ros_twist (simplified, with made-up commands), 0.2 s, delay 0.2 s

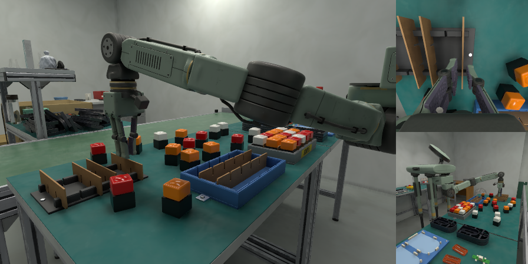R 702 392 75, 0 0 -100, 3 -100 0, 17. Base. Camera 189 689 241, 65 -73 -21, -74 -67 0

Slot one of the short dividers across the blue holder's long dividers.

twist: {linear: {x: -0.002, y: -0.001, z: -0.018}, angular: {x: 0.00, y: 0.00, z: 0.00}}
gripper: {position: 0.017}
cmd_vel: {linear: {x: 0.000, y: 0.000}, angular: {z: 0.00}}
